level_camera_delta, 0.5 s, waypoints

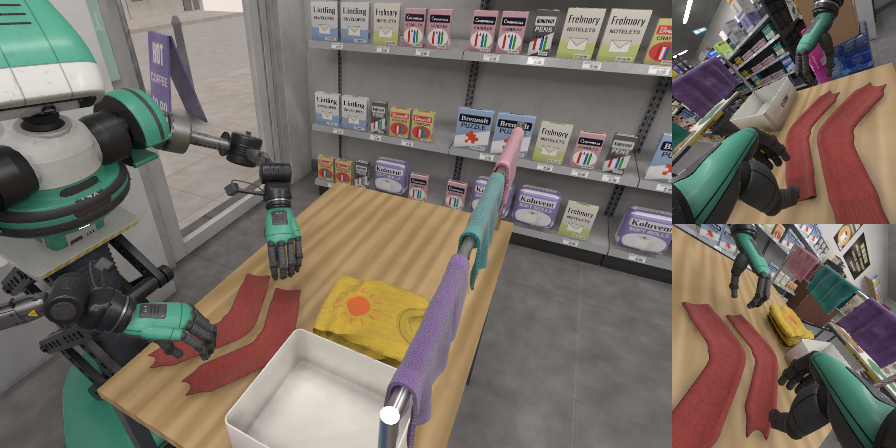R -272 579 485, 17 98 4, 95 -18 27, 36, tips 15 22 124, 21 72 126, 4 73 125, -13 73 121, -28 75 109. L -144 583 709, -2 98 -18, -22 17 96, 36, tips 15 -21 125, 21 -72 125, 4 -73 125, -13 -73 122, -28 -76 110. Base. Camera 666, -1 55 84, 100 2 0

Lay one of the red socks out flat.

R501534490496481509499t500500500i500499500m500498500r500499500l500499500 L511532502511523497498t500500500i500501500m500501500r500502500l500502500 B500500500
